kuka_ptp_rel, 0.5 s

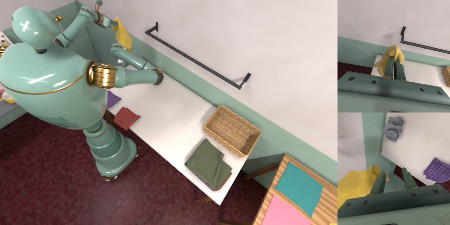R joints 48 44 -64 127 64 -107 9, 440 -162 422, 57 5 -82, -82 -7 -57, 44. L joints 61 -1 -46 93 53 -100 59, 561 -77 614, 71 -41 -58, -50 -87 -1, 5. Torso joints 598. Base. Camera -457 -593 1288, 51 4 -86, 18 -98 6

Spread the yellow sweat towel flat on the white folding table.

L: PTP_REL {A1 0.05, A2 -0.03, A3 0.06, A4 -0.09, A5 0.11, A6 -0.03, A7 -0.01}
L: GRIP(0.0)
SET_base({forward -37.0, left -45.9, turn_left -1.51})
